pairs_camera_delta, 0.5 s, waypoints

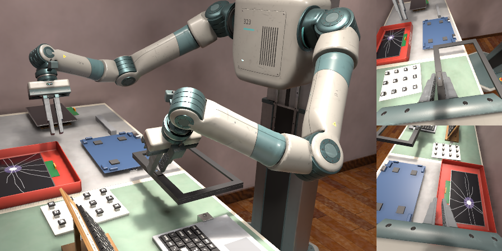R -428 16 1255, 24 96 -17, -87 13 -47, 15. L -83 110 1005, -31 56 76, 88 -14 46, 22. Base. Camera 531, 3 -94 -34

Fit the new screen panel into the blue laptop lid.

R: position x=-24 y=-51 z=+154 rotation rx=+5.6 ry=-1.6 rz=+2.0 grip=+3 | L: position x=+0 y=+0 z=+0 rotation rx=+0.0 ry=+0.0 rz=+0.0 grip=-22 | base forward=+0 left=+0 turn_left=+0.0
